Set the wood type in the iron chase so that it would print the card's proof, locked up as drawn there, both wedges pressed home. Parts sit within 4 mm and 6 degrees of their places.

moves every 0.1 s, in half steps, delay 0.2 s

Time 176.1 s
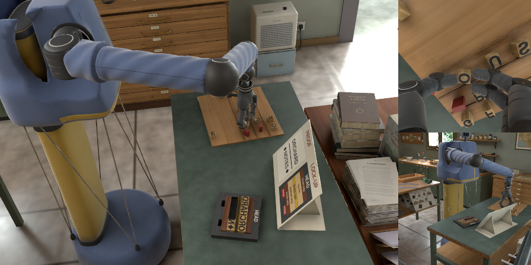C540 R529815638500600501539499592021t500477659i515521661m485522660e501689541

Rt500500499i500498499m500499499
Rt500502498i500497498m500498498
R498494502m500500499
R498482502m500499500
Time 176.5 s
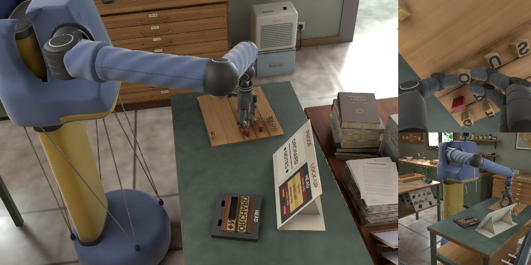C540 R529815638500600501539499592019t500477659i515519661m485519660e501689541

R498466500
R496448496498498500500e496458492
R493444480498490500500m500498499e492430492
R488456457500482500500i500497499e482434469
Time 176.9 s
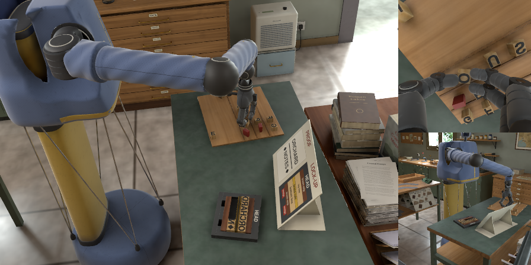C540 R529809637500600501538499592018t500478658i515519660m485519660e501685540

R485476431500472502500t500503499e471464440
R481488405500462502500e460480420
R479496391500456500500e450484407
R475500389500456500500
